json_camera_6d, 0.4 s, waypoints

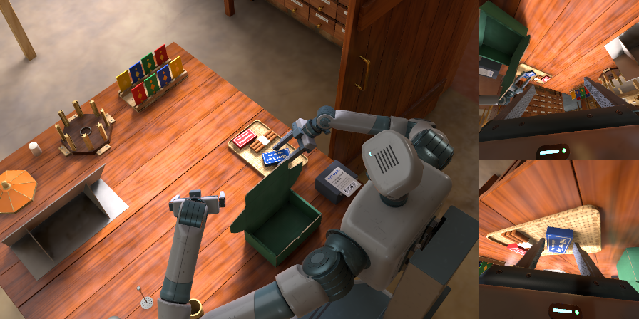R 158 -15 2198, -64 55 54, 21 80 -56, 73. L -124 119 1731, 1 -11 99, -100 8 1, 128. Base. Camera 1848, -6 -56 -83
{"right": {"position": [0.158, -0.015, 2.198], "rotation": [0.742, 0.242, 0.625, 0.212, 0.800, -0.561], "gripper": 0.073}, "left": {"position": [-0.124, 0.119, 1.731], "rotation": [0.085, 0.991, 0.107, -0.996, 0.083, 0.014], "gripper": 0.128}, "base": [0.000, 0.000, 0.000]}

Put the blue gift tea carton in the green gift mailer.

{"right": {"position": [0.157, -0.014, 2.198], "rotation": [0.743, 0.241, 0.624, 0.211, 0.801, -0.560], "gripper": 0.050}, "left": {"position": [-0.124, 0.119, 1.731], "rotation": [0.085, 0.991, 0.107, -0.996, 0.084, 0.015], "gripper": 0.128}, "base": [0.000, 0.000, 0.000]}
